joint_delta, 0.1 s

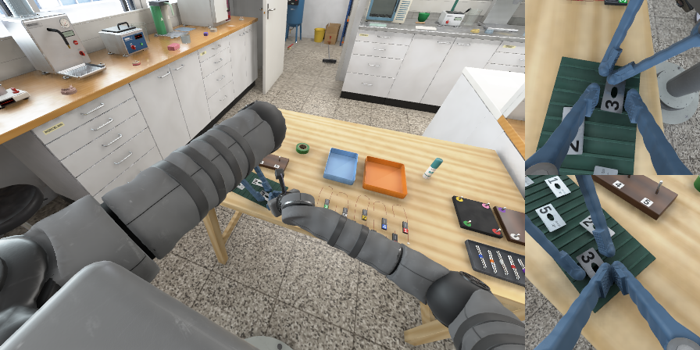R joints 53 5 -84 90 36 -68 -124, 552 198 24, 57 47 -67, 75 -64 19, 0. L joints 91 -13 128 77 -50 -111 56, 551 241 23, -6 -64 -77, -100 10 0, 38. Camera 93 34 629, 64 29 -71, 42 -91 0

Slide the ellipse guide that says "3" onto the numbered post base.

R499491498486495506499501 L497501500496501502500500
